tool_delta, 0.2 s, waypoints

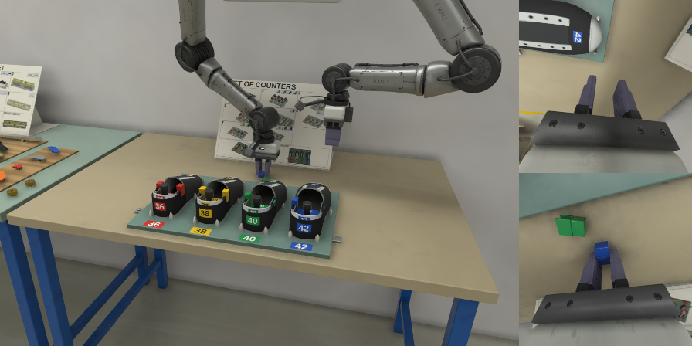R 21 517 1228, 0 100 0, -97 0 26, 17. L 216 362 1100, 0 100 1, 25 -1 97, 30. Base. Camera 538, 1 39 92, 100 -2 0

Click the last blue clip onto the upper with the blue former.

R500500483500500500483 L500500500
